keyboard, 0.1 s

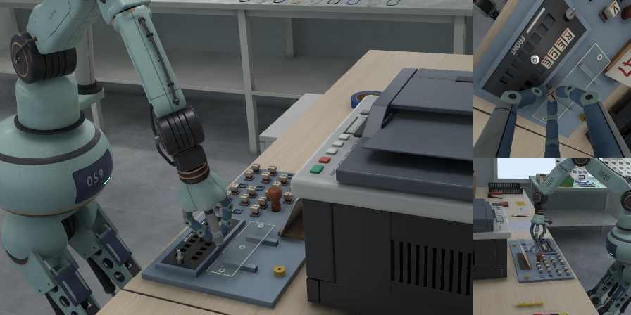R -108 742 1242, 16 98 14, 95 -12 -29, 16, tips 0 -17 147, 13 8 146, -15 9 147. Base. Camera 811, -4 42 91, 100 9 0

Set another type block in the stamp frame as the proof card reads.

> a7 f2 w9 q5 x15
